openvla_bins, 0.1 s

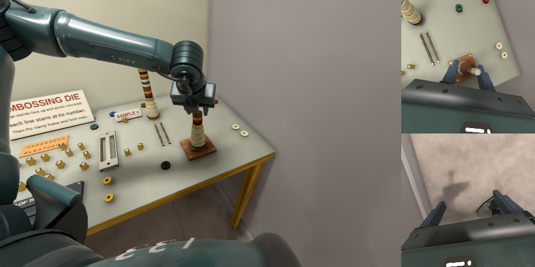R 324 895 435, -3 86 51, -83 26 -49, 110. L -10 -72 511, 8 31 95, 99 10 -11, 42. Base. Head 21 42. Camera 1276, 0 -74 -67

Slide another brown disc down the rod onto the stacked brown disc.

128 128 128 128 128 128 255 128 129 125 128 128 128 98 128 128 128 128 128
